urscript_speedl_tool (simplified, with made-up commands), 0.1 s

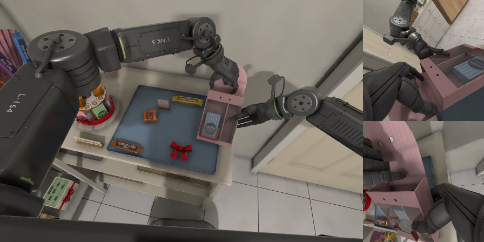R 158 467 324, -92 34 -17, 18 78 60, 42, tips 12 11 104, 17 66 105, 3 66 106, -10 66 102, -23 61 92. L 134 416 404, 4 99 16, -94 -2 34, 37, tips 12 -5 105, 13 -73 105, 5 -37 62, -8 -34 55, -18 -33 49. Base. Head 3 56. Camera 631, 0 83 56, 100 0 0

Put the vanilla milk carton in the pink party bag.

right: speedl(in_tool([0.000, 0.000, 0.000, 0.00, 0.00, 0.00]), a=5)
right: rq_move(168)
right: set_thumb([0.000, 0.000, 0.000])
right: set_index([0.000, 0.000, 0.000])
right: set_middle([0.000, 0.000, 0.000])
right: set_ring([0.000, 0.000, 0.000])
right: set_little([0.000, 0.000, 0.000])
left: speedl(in_tool([-0.016, 0.001, -0.084, 0.00, 0.00, 0.00]), a=5)
left: rq_move(137)
left: set_thumb([0.000, 0.000, 0.000])
left: set_index([0.000, 0.000, 0.000])
left: set_middle([0.000, 0.000, 0.000])
left: set_ring([0.000, 0.000, 0.000])
left: set_little([0.000, 0.000, 0.000])
set_base([0.000, 0.000, 0.00])
set_head([0.00, 0.00])
